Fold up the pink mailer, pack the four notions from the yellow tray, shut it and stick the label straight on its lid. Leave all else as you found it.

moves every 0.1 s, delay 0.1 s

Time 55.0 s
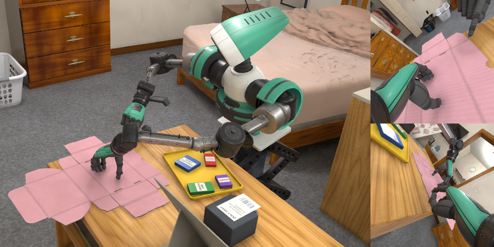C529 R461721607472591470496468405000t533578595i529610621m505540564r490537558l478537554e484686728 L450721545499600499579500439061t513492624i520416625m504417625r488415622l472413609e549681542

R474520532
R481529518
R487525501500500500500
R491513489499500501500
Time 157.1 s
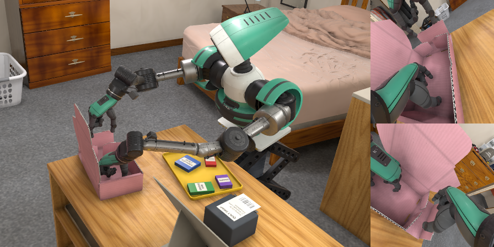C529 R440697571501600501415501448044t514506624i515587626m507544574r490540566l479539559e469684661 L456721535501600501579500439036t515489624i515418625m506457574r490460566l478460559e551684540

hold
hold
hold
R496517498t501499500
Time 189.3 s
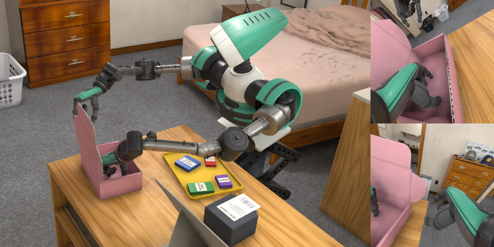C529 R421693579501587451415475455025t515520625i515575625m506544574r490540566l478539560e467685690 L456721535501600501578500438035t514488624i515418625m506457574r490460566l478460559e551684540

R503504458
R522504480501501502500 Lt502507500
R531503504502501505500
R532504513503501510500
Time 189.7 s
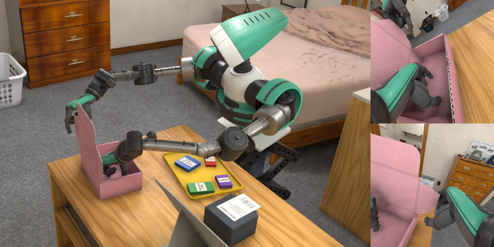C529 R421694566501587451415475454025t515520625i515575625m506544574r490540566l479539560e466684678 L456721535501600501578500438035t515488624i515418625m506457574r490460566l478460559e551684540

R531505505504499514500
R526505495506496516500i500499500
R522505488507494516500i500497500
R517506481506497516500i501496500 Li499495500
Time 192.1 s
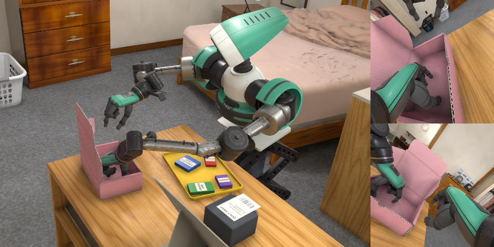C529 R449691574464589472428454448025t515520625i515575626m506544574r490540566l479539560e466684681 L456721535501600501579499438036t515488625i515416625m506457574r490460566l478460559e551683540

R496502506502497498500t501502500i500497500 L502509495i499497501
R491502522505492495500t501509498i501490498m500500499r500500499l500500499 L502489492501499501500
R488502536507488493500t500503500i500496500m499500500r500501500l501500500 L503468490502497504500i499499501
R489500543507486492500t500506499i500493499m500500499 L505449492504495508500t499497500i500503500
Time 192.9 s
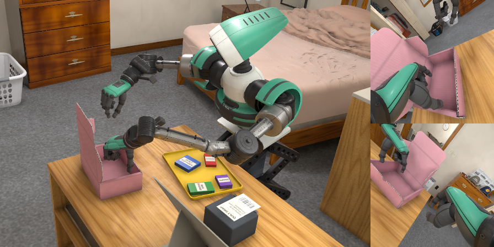C529 R445691595482596478439472426005t516533623i516560623m506543572r490540565l478539558e470681705 L460702533491599506583511445053t515500625i515407626m506457574r490460566l478460559e560682533

R498502504 L537495534498489494500e536506483
L539496536498489493500
L540497533498492494500
L542499529498497495500
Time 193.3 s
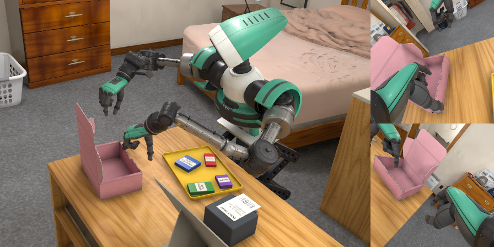C529 R444692599487597479442476422017t515524624i515569625m506543574r490541566l479539560e471679709 L475698545496600503591505459059t515504625i515403625m506457574r490460566l478460559e574685525

L545501524499504497500
L547503521500509498500
L549504518501513498500
L549503518501514499500e538500496
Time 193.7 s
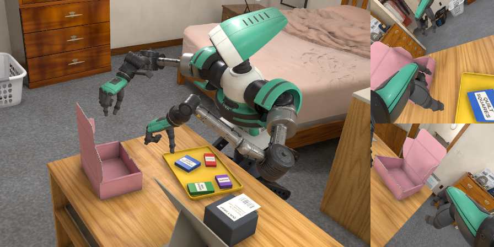C529 R444692599487597479442476422017t515524625i515569625m506543574r490541566l479539560e471679709 L493698555499600500590501457059t515504625i515403625m506457574r490460566l478460559e587686521

L549503518501514499500e540497497
L549503518500514499500
L539503514500511499500
L520501507501506499500
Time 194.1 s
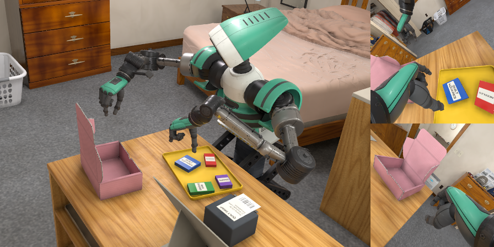C529 R444692599487597479442476422017t515524625i515569625m506543574r490541566l479539560e471679709 L514699562499600501580501441059t515504625i515403625m506457574r490460566l478460559e604686519

R500500500
hold
hold
hold
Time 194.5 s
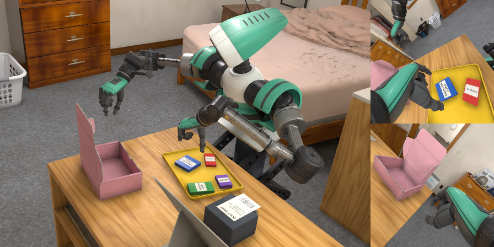C529 R444692599487597479442476422017t515524625i515569625m506543574r490541566l479539560e471679709 L519699563500600501577501437059t515504625i515403625m506457574r490460566l478460559e608685519

hold
R501499501
R502498502 L501499501
R502498502 L501498501
hold
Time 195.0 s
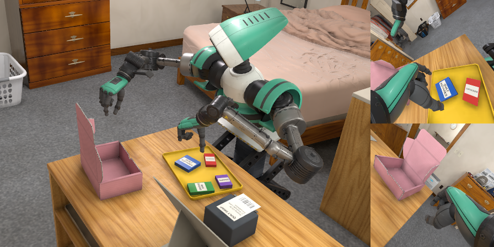C529 R444692600487597479442476422017t515524625i515569625m506543574r490541566l479539560e471679709 L519699563500600501577501436059t515504625i515403625m506457574r490460566l478460559e608685519

hold
hold
L497523501500502500500
L495544503500504500500
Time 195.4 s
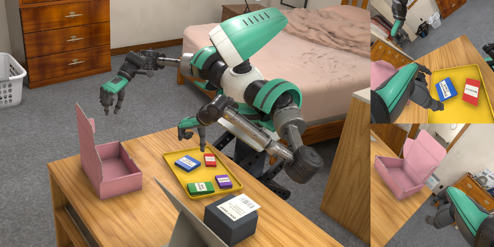C529 R444691600487597479442476422017t515524625i515569625m506543574r490541566l479539560e471679710 L519699563500600501577501436059t515504625i515403625m506457574r490460566l478460559e607685519

R500500500 L497551503
L499541501500502500500
L500524500
hold
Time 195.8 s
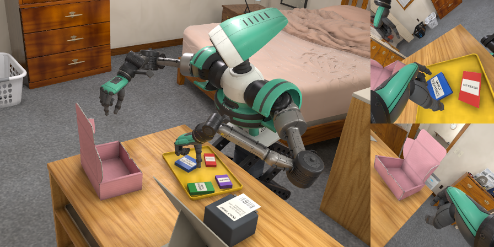C529 R444691600487597479442476422017t515524625i515569625m506543574r490541566l479539560e471679710 L518718564501600502574500433059t515504625i515403625m506457574r490460566l478460559e610691521

hold
hold
L500501500
L500503500
L500505500
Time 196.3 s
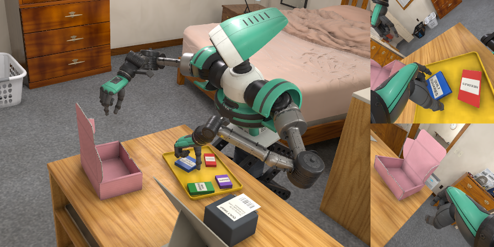C529 R444691600487597479442476422017t515524625i515569625m506543574r490541566l479539560e471679710 L518719564501600501574501433059t515504625i515403625m506457574r490460566l478460559e611691521

L500506500
L501506501
L501506501
L500506500
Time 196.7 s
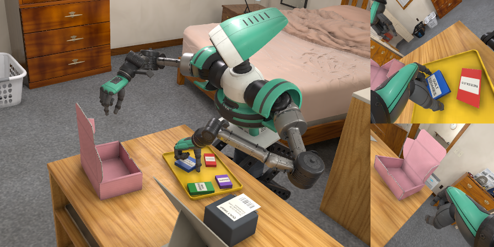C529 R444691600487597479442476422017t515524625i515569625m506543574r490541566l479539560e471679710 L518721564501600501574501433059t514504625i515403625m506457574r490460566l478460559e611692521

L500499500i500501500
Lt501499500
hold
hold
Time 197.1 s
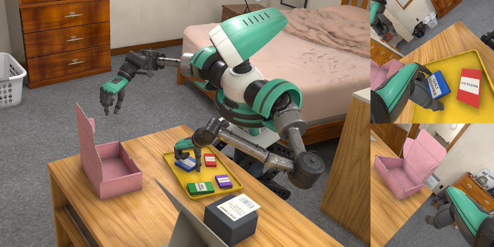C529 R444692600487597480442476422017t515524625i515569625m506543574r490541566l479539560e471679710 L518721564501600501574500433058t515503625i515404625m506457574r490460566l478460559e611692521

hold
hold
L499499501499500501500
L499498502498500501500t500498500i500503500
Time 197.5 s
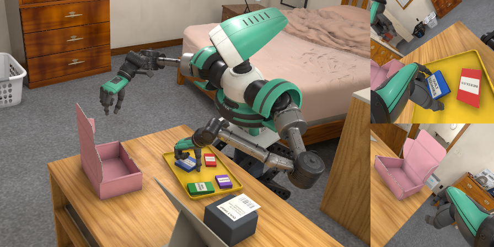C529 R444691600487597479442476422017t515524625i515569625m506543574r490541566l479539560e471679710 L518721564501600501574500433058t515503625i515404625m506457574r490460566l478460559e611692521

Lt500492500i500509500
Lt500489500i500512500
Lt500489500i500511500
Lt500496500i500501500
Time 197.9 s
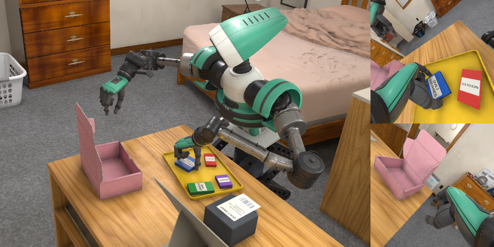C529 R444691600487597479442476422017t515524625i515569625m506543574r490541566l479539560e471679710 L517720565500600500574500433045t515495625i515413625m506457574r490460566l478460559e611692521

Lt500497500i500505500
Lt500491500i501511500m500500497r500500497l501500498
Lt500487500i501516500
Lt500486500m500500497r500500497l501500497
Lt501484499i501515499m500500497r500500497
Lm500500497r500500497l500500498
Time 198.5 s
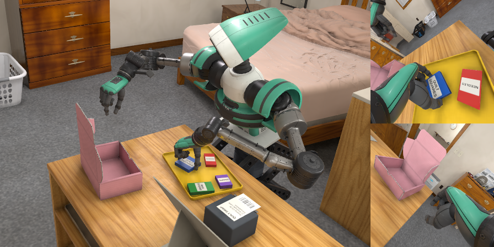C529 R444691600487597479442476422017t515524625i515569625m506543574r490541566l479539560e471679710 L517720565500600500574500433044t515494625i515415626m506457571r490460563l479460557e611692521

Lm500500497r500500497l500500498
Lm500500497r500500497l500500498
L500497500
L499480500500499500500m500500497r500499498l500499498
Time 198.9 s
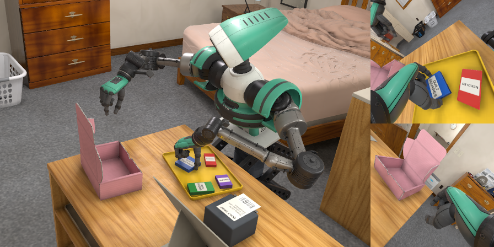C529 R444691600487597479442476422017t515524625i515569625m506543574r490541566l479539560e471679710 L517721565500600500574500433043t515494624i515415625m506457567r490460560l479460554e611692521

L496464499500497500500
L487466495500491500500
L478480492500484500500m500499498r499499498l500499498
L473488490500480500500
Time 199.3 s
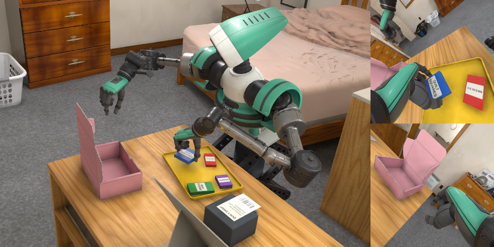C529 R444691600487597479442476422017t515524625i515569625m506543574r490541566l479539560e471679710 L515710564500600500578500437043t515494624i515415625m506457564r490459558l479459552e607690520

L472489489500480500500
L472489489500480500500r500498499
L472490490500480500500
L472490490499480501500
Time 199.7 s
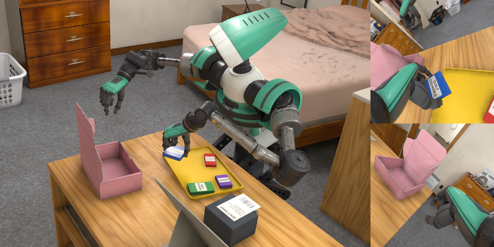C529 R444691600487597480442476422017t515524625i515569625m506543574r490541566l479539560e471679710 L504705560500600500592500461044t515494624i515415625m506456563r490458556l478459551e597690520

L473489489499480501500
L473489489499480500500
L472489490500480500500
L472490490500481500500
